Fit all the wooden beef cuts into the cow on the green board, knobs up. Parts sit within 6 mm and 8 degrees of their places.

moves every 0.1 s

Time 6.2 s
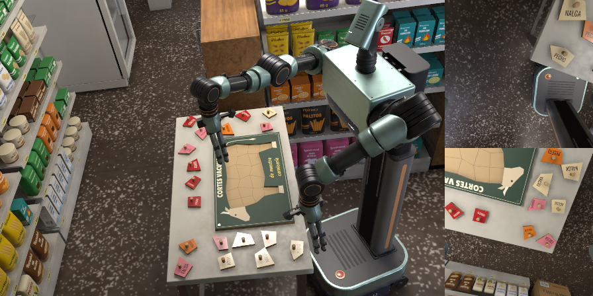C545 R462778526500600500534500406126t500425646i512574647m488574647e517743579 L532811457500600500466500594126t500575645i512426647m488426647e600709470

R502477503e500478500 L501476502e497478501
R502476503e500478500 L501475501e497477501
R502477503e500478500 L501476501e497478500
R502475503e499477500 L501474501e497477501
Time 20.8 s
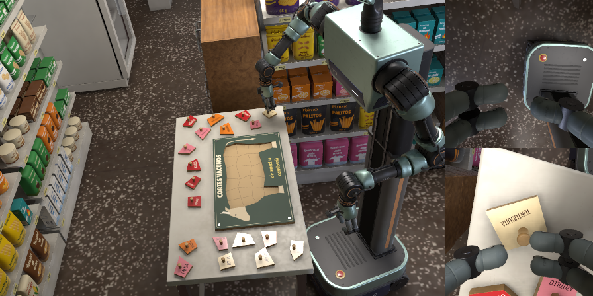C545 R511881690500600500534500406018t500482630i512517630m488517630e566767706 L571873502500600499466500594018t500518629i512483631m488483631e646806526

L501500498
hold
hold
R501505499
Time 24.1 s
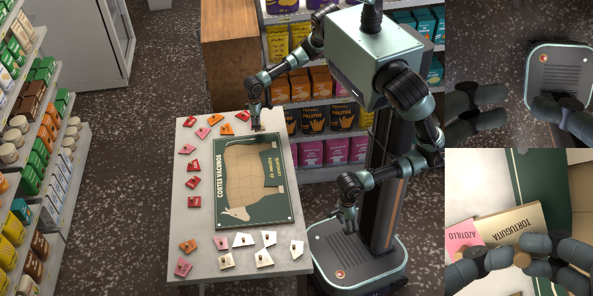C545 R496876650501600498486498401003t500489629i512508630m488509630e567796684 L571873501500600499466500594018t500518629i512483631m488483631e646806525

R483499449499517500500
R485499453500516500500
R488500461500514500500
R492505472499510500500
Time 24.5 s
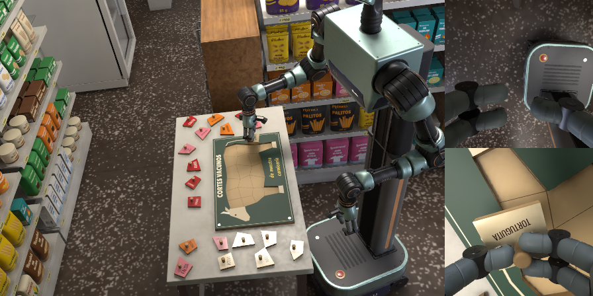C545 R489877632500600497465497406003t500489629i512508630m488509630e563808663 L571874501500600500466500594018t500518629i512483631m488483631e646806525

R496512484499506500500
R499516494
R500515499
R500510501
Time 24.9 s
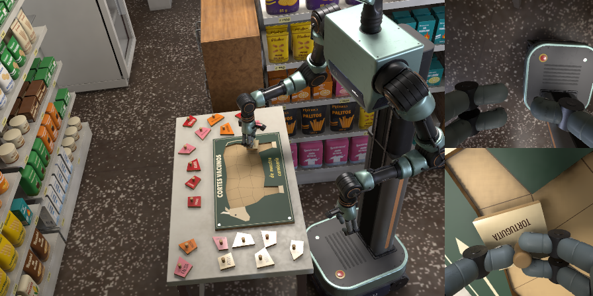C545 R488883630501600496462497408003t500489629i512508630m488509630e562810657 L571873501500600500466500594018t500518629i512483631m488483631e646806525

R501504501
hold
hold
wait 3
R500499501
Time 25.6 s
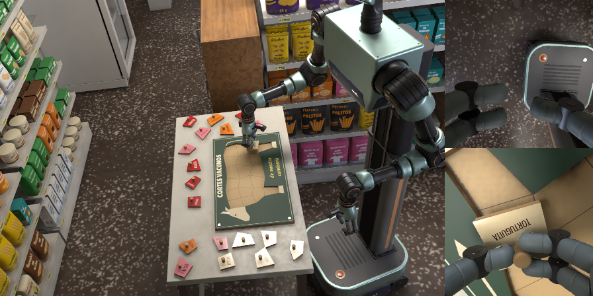C545 R488884630500600496462497408003t500489629i512508630m488509630e562810656 L571873501500600500466500594018t500518629i512483631m488483631e646806525

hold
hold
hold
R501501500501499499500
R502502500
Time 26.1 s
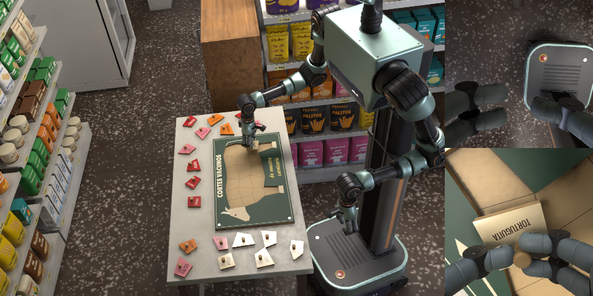C545 R488884630501600497463498407003t500489629i512508630m488509630e562810656 L571873501500600500466500594018t500518629i512483631m488483631e646806525

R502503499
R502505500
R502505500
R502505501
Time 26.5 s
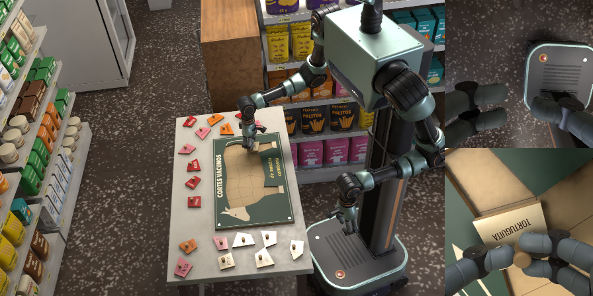C545 R489886630501600497463498407003t500489629i512508630m488509630e562811655 L571873501500600500466500594018t500518629i512483631m488483631e646806525

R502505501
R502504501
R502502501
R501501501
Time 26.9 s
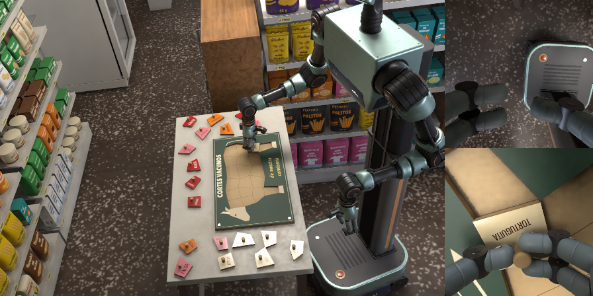C545 R489888630501600497463498407003t500489629i512508630m488509630e562811655 L571873501500600500466500594018t500518629i512483631m488483631e646806525

R501500500m500499500
Rt500499500i500501500m500501500
Rt500497500i500502500m500503500
Rt500496500i500504500m500504500
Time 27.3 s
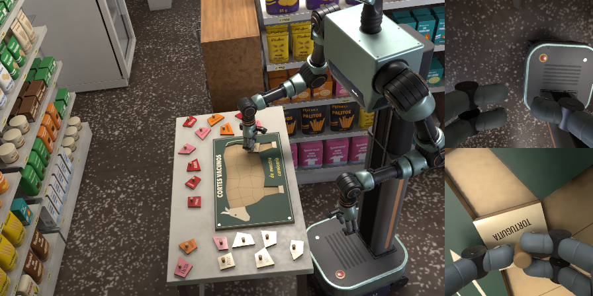C545 R489888630501600497463498407006t500487629i512509630m488511630e562811655 L571873501500600500466500594018t500518629i512483631m488483631e646806525

Ri500504500m500504500
hold
Ri500503500m500502500
hold
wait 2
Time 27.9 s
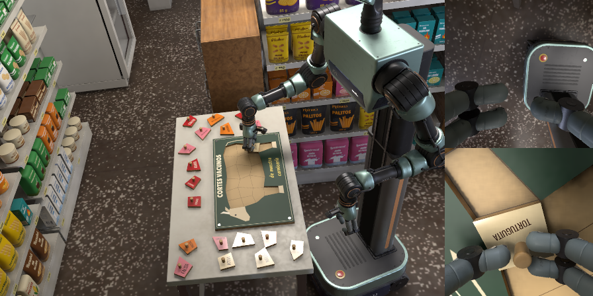C545 R489888630501600497463498407012t500485629i512514630m488514630e562811655 L571873501500600500466500594018t500518629i512483631m488483631e646806525

R501492500t500497500i500503500m500503500
R501484501
R501478502i500502501
R500477504500499500500
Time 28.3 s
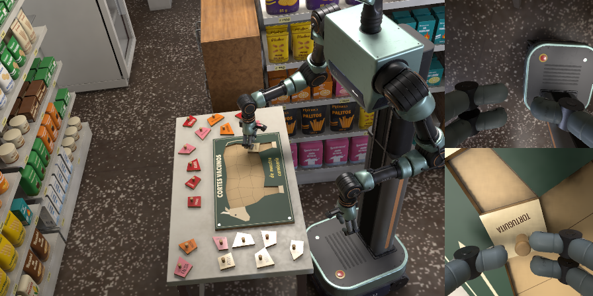C545 R489883631501600497463498407017t500482629i512516630m488517630e562810657 L571874501500600500466500594018t500518629i512483631m488483631e646806525

R497483515500497500500
R495492527500494500500
R493498539500492501500
R492500548501490501500
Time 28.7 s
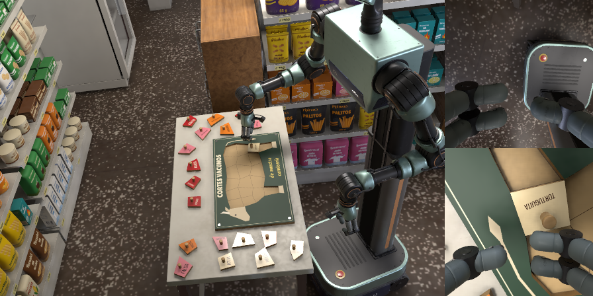C545 R487878641501600497470498405018t500482629i512517631m488517630e561806668 L571874501500600500466500594018t500518629i512483631m488483631e646806525

R490499552501489501500
R490499554501489501500
R490499552500490501500
R491499553501489500500
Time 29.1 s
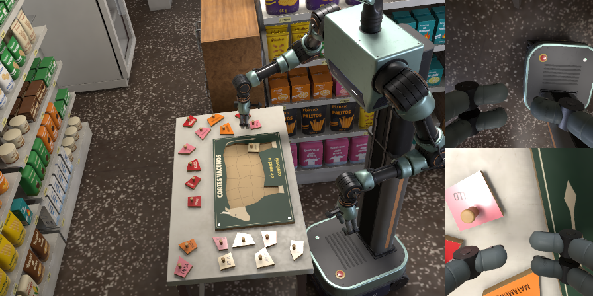C545 R484879663500600498485498401018t500482629i512517631m488517630e557796682 L571873501500600500466500594018t500518629i512483631m488483631e646806525

R491499553501489500500
R491500550501490501500
R492502542501491501500
R495504531501493501500
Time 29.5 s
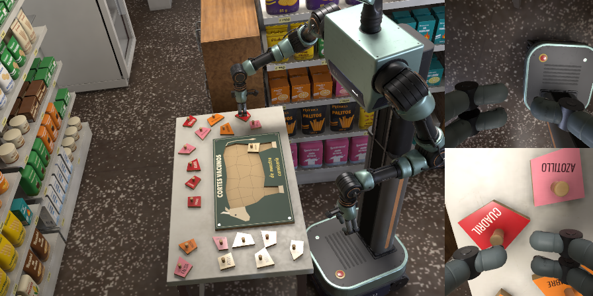C545 R481879684500600499500499400018t500482629i512517631m488517630e553788689 L571873501500600500466500594018t500518629i512483631m488483631e646806525

R497504518
R499503507
R501502500500499500500
hold
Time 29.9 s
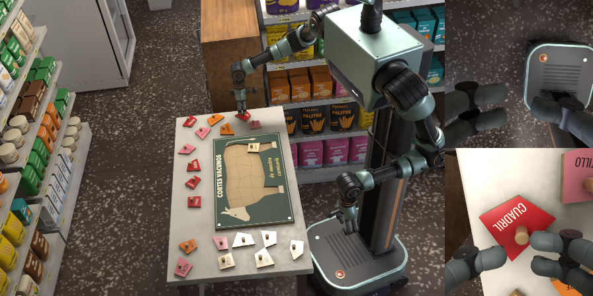C545 R480881689500600500504500400018t500482629i512517631m488517630e552788689 L571873501500600500466500594018t500518629i512483631m488483631e646806525

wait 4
R501498499
hold
hold
R501499499
hold
R501500499
R501505500
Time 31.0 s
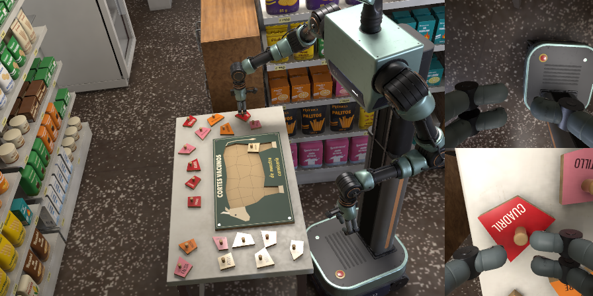C545 R480881689500600500504500400018t500482629i512517631m488517630e552788689 L571873501500600500466500594018t500518629i512483631m488483631e646806525

R501511500t500501500
R501515499t500503500i500498499m500499500
R501516499t500504501i500497500m500497501
R501512499501500500500t500501500i500499499m500499500
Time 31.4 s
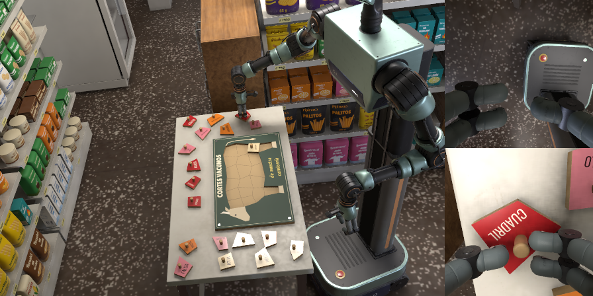C545 R480887689500600500504500400015t500484629i512515630m488516630e551792685 L571873501500600500466500594018t500518629i512483631m488483631e646806525

R501508500t500501499i500499499m500499499
R501503499t500499500i500499500m500499500
R501500500500500500500t500501500i500498500m500498500
Rt500501500
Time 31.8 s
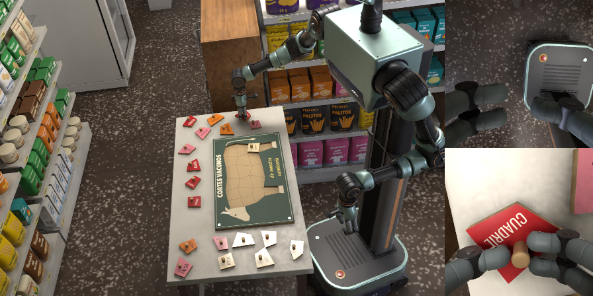C545 R480890689500600500504500400013t500484629i512514630m488515630e550793683 L571873501500600500466500594018t500518629i512483631m488483631e646806525

R501499500t500503500i500497500m500497500
Rt500504500i500496500m500495500
Ri500496500
Rt500504500i500496500m500495500
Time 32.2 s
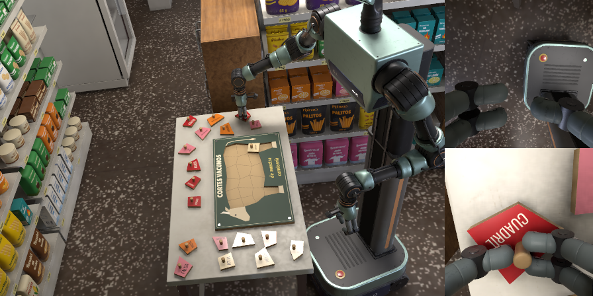C545 R480890689500600500504500400005t500488629i512510630m488511631e550793683 L571873501500600500466500594018t500518629i512483631m488483631e646806525

Ri500496500m500495500
Rt500498500i500495500m500495500
Ri500495500m500495500
Rt500502499i500499499m500499499
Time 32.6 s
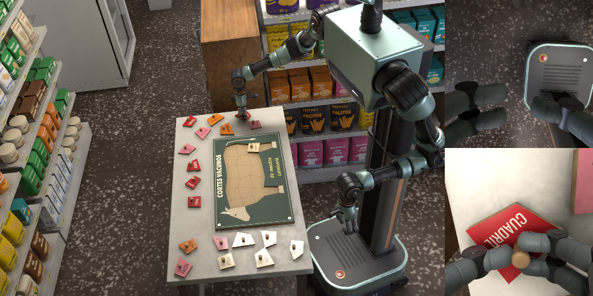C545 R480890689500600500504500400002t500487630i512507631m488507631e550793683 L571873501500600500466500594018t500518629i512483631m488483631e646806525

R501498500
R501493500t500505499i500500499m500499499
R501485499
R500477495500501500500
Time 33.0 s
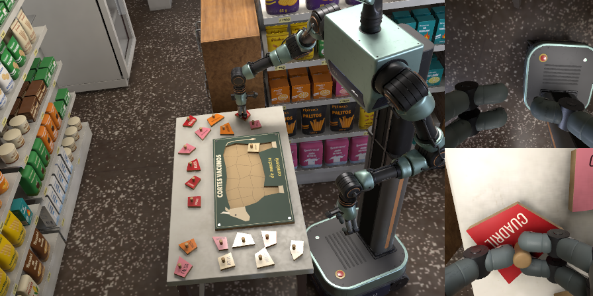C545 R480887689500600500504500400001t500489630i512508631m488508631e551792685 L571873501500600500466500594018t500518629i512483631m488483631e646806525

R499472488500503500500
R497474476499506500500
R494480463499509500500
R492489452499512500500
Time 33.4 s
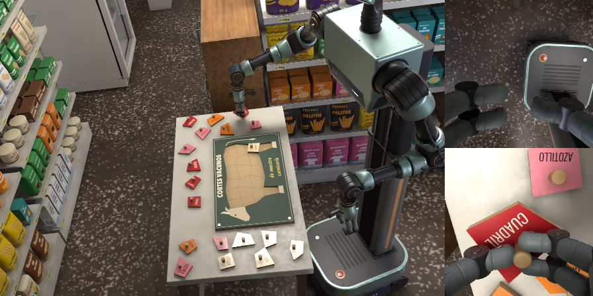C545 R478877679500600500496500400001t500489630i512508631m488508631e552790687 L571873501500600499466501594018t500518629i512483631m488483631e646806525

R491496448500513500500
R490498446500513500500
R490499446499513500500
R490499446499513500500
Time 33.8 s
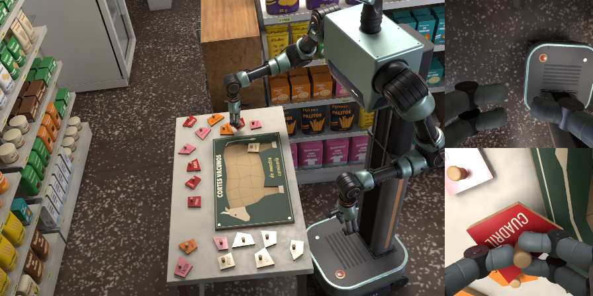C545 R473876658500600499477499403001t500489630i512508631m488508631e549800673 L571873501500600499466500594018t500518629i512483631m488483631e646806525

R491499447499513499500
R491499447499513500500
R491499447500513500500
R491498448500513500500
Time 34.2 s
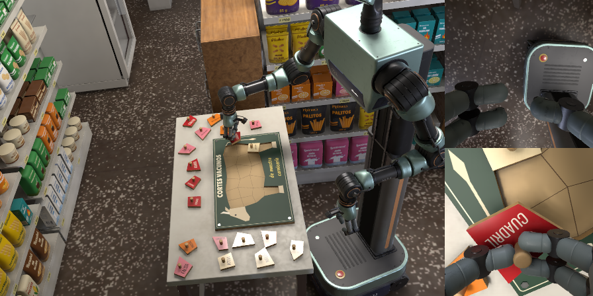C545 R467877635500600498458499409001t500489630i512508631m488508631e544806655 L571873501500600499466500594018t500518629i512483631m488483631e646806525

R491498449499513500500
R493499455499511500500
R494501462500509500500
R497508476500506500500
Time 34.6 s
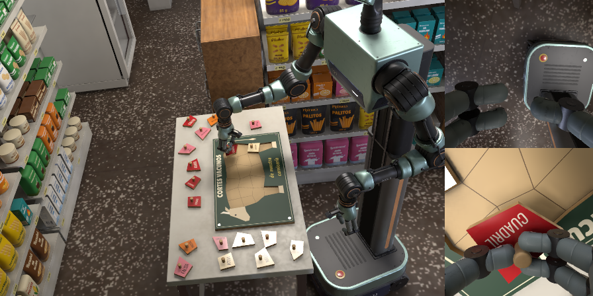C545 R463877617500600498444498417001t500489630i512508631m488508631e539808639 L571874501500600500466500594018t500518629i512483631m488483631e646806525

R499514488
R501516497
R501513500
R501507501
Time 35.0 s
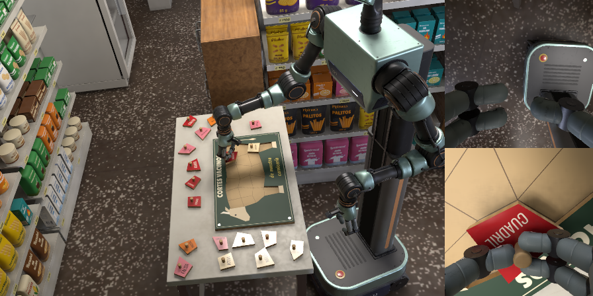C545 R463883613501600498442498418001t500489630i512508631m488508631e537807635 L571873501500600500466500594018t500518629i512483631m488483631e647806525

hold
hold
hold
R501501501500500502500
R500502502500499503500
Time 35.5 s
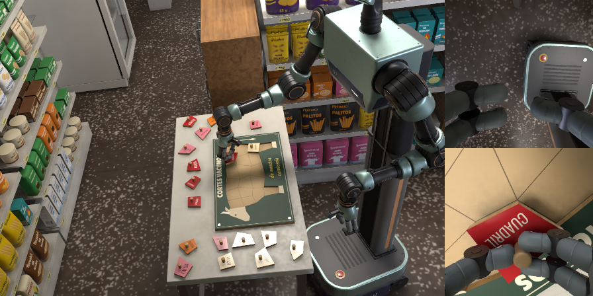C545 R462884613499600497442498418001t500489630i512508631m488508631e538807635 L571874501500600500466500594018t500518629i512483631m488483631e646806525

R500503501
R500504501
R501505500
R500505500
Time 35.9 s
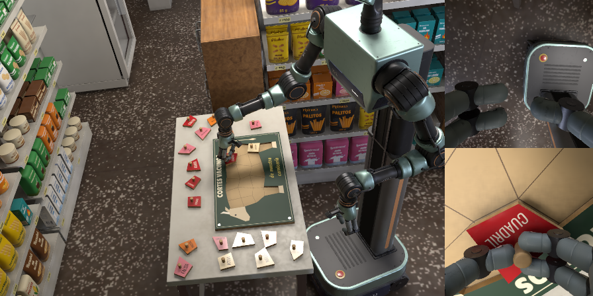C545 R462886614498600498443497418001t500489630i512508631m488508631e538807635 L571873501500600500466500594018t500518629i512483631m488483631e646806525

R500504500
R500503500
R500502500
R500501500m500498498
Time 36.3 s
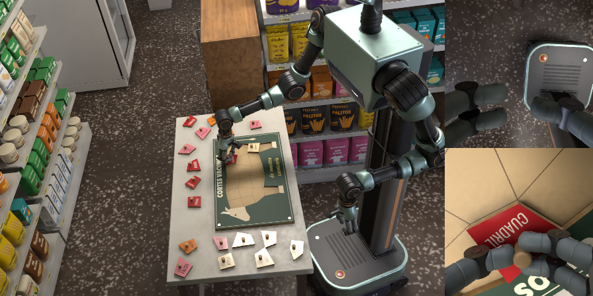C545 R462888614498600498443497418001t500489630i512508631m488508631e537807634 L571874501500600500466500594018t500518629i512483631m488483631e646806525

Rt500500499i500501499m500500498
R501500500t500497500i500504500m500504499
Rt500495500i500506500m500507500
Ri500506500
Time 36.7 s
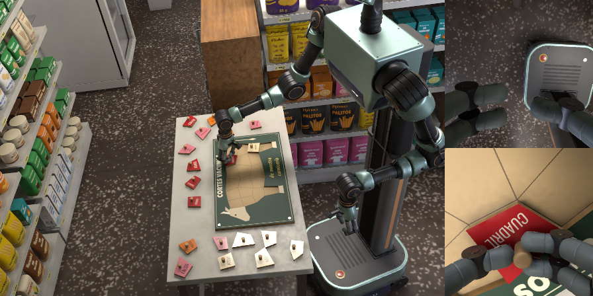C545 R462888614498600497443497418007t500487629i512511630m488511630e537807634 L571874501500600500466500594018t500518629i512483631m488483631e646806525

hold
Ri500502500
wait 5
R501499501
hold
hold
hold
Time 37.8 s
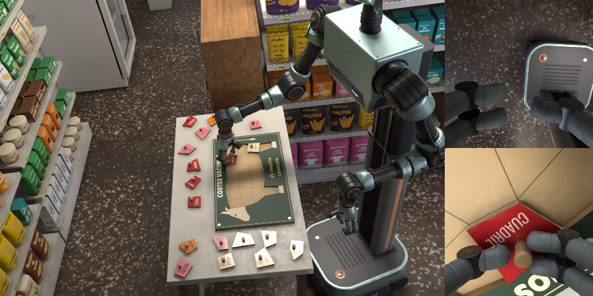C545 R462888614498600497443497418013t500484629i512515630m488515631e537807634 L571874501500600500466500594018t500518629i512483631m488483631e646806525

R501492501t500498500i500502500m500502499
R501485501
R500478501m500502500
R500477503
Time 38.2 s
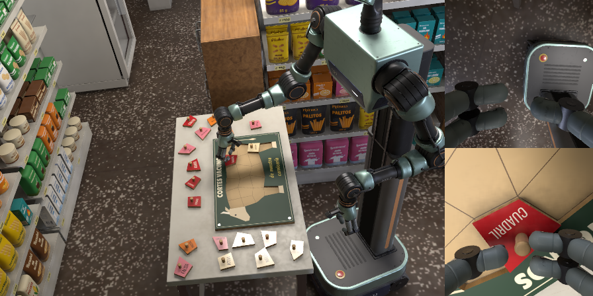C545 R462883614498600498443497418016t500483629i512516630m488516630e538807636 L571874501500600500466500594018t500518629i512483631m488483631e646806525

R499482512501497500500
R498491523501495500500
R496497535501492500500
R494498544500490500500
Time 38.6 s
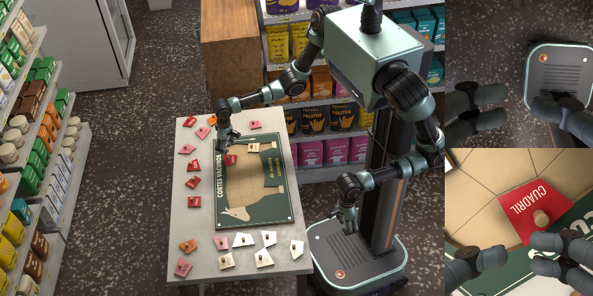C545 R461878622498600499449498414017t500482629i512517630m488517631e538807642 L571874501500600500466500594018t500518629i512483631m488483631e646806525

R493499550500488499500
R493499551501488499500
R493499551501488500500
R493499550501489500500
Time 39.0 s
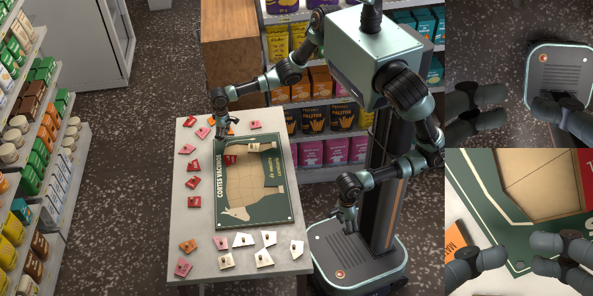C545 R458878644499600499464499407017t500482629i512517630m488517631e536803656 L571873501500600500466500594018t500518629i512483631m488483631e646806525

R494500548501489500500
R494500546501489500500
R495502539501491500500
R497504528501494500500
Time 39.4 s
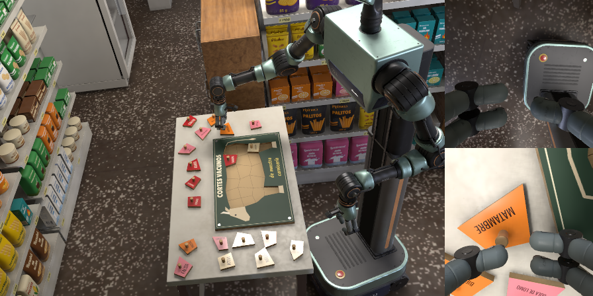C545 R456879663499600500479500402017t500482629i512517630m488517631e533798664 L571873501500600500466500594018t500518629i512483631m488483631e646806525

R499504515501496500500
R500503506
hold
hold
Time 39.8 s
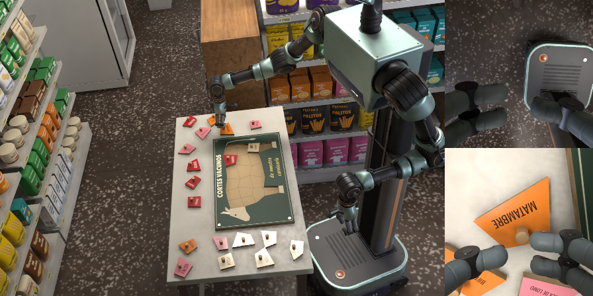C545 R456881667500600500482500402017t500482629i512517630m488517631e531797664 L571873501500600500466500594018t500518629i512483631m488483631e646806525

hold
hold
hold
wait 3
R502505499
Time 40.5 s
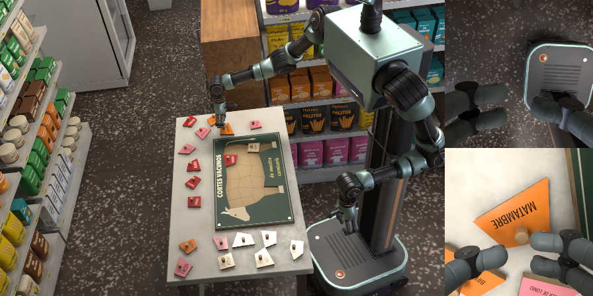C545 R456881667500600501482500402017t500482629i512517630m488517631e531797664 L571873501500600500466500594018t500518629i512483631m488483631e646806525

R502511499499500499500t500501500
R502516499t500503499i500499499m500498499
R500515499t500503500i500497500m500497500
R501512499t500501500i500499500m500499500
